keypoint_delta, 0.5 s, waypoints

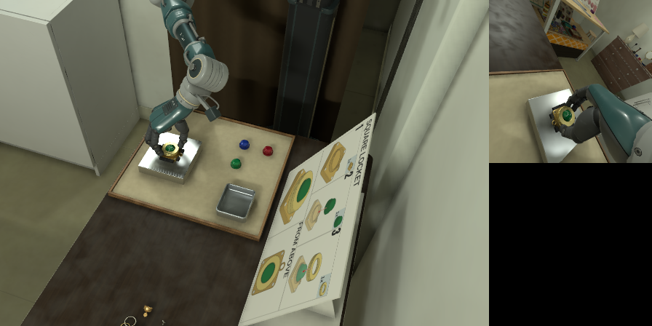R -148 843 756, -1 100 1, -94 -1 -34, 35, tips 15 20 125, 24 71 126, 6 70 125, -10 40 59, -21 40 54. Base. Camera 901, 3 77 64, 100 -4 0

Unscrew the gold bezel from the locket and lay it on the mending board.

R499501498458498520541500479t501512498i499493499m500497499r499502497l500502498 B500500500
